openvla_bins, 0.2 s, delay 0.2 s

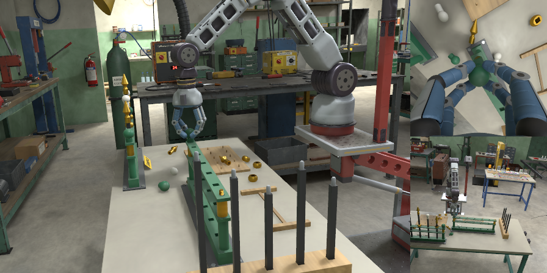R -51 -12 1217, 5 96 26, 97 1 -26, 10, tips 19 -12 146, 18 14 145, -18 13 146, -18 -12 146. Base. Camera 505, -5 -96 -26

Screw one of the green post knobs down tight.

128 128 129 132 205 149 0 128 128 128 128 128 128 128 129 128 128 128 128 128 128 128
